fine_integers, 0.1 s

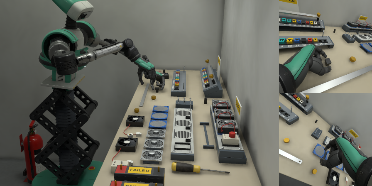R 504 -249 1013, 1 0 -100, 100 0 1, 22, tips 15 21 124, 15 73 125, 6 43 74, -10 40 66, -21 39 59. L 539 66 885, -1 -73 -68, -100 2 -1, 22, tips 16 -21 125, 16 -72 126, 7 -43 72, -10 -42 61, -21 -39 56. Base. Camera 651 -1946 1509, -11 95 -31, 99 11 -1
50422,-24932,101283,22198,22183,153,2234,1536,2086,12426,1536,7292,12500,603,4348,7397,-1003,4018,6595,-2107,3923,5917,53919,6555,88485,17158,-17535,7545,2211,1555,-2057,12456,1590,-7244,12580,654,-4293,7157,-985,-4154,6146,-2128,-3915,5582,0,0,0

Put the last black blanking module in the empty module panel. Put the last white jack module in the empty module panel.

50428,-24939,101273,22199,22184,153,2219,1534,2059,12410,1529,7250,12500,600,4360,7420,-1009,4018,6609,-2075,3928,5919,53938,6552,89048,17155,-17541,7556,2231,1497,-2100,12458,1586,-7260,12582,576,-4383,7303,-985,-3954,6446,-2128,-3915,5882,5,0,1
